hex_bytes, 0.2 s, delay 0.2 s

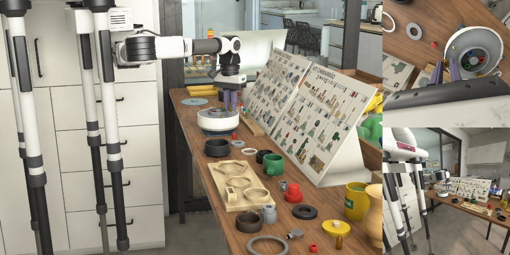R 129 420 1601, 1 100 -1, -78 1 62, 16. Base. Camera 527, -1 29 96, 100 3 0

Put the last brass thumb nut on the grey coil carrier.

84986B7EC8007FE645EBA800800800
